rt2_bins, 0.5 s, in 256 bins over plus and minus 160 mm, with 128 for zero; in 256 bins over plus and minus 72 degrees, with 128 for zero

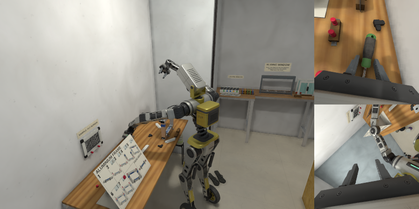R 423 64 633, -47 81 -34, -28 -51 -82, 50. L 480 517 18, -18 59 -79, 96 29 0, 42. Base. Camera -927 1145 1061, 74 -55 -39, -62 -79 -6

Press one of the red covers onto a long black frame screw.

0 128 128 128 128 128 128 139 129 125 133 128 128 128 158 128 128 128
